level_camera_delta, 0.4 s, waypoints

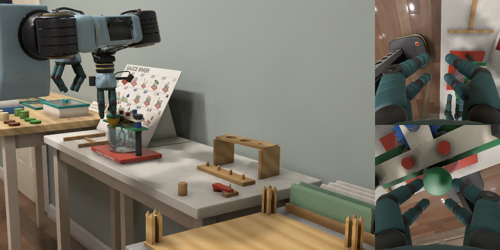R -261 284 1763, 2 100 0, 22 -1 -98, 41, tips 18 -28 131, 19 29 131, -19 20 130, -19 -21 130. L -401 209 1851, 0 100 0, 84 0 55, 22, tips 19 19 131, 19 -19 131, -19 -19 131, -19 19 131. Base. Camera 430, 0 18 98, 100 0 0

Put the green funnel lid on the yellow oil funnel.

R500495500500500500497t500500500i500500500m500500500r500500500 L500500500500500500499t500501500i500500500m500500500r500499500 B500500500
